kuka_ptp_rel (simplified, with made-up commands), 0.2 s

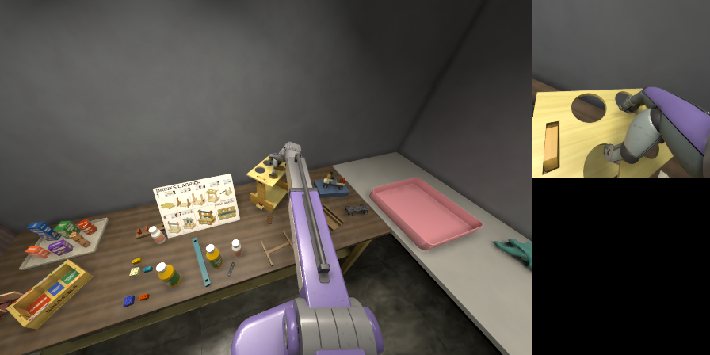R joints 17 92 156 23 -60 -12, 774 -130 245, 2 27 -96, 100 -10 -1, 62, tips 15 9 123, 24 86 123, 7 86 123, -8 29 64, -17 31 56. Torso joints 691. Base. Camera 36 144 897, 70 -23 -67, -31 -95 0

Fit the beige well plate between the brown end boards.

PTP_REL {A1 0.16, A2 -1.86, A3 -1.1, A4 1.17, A5 1.94, A6 -1.18}
GRIP(46.8)
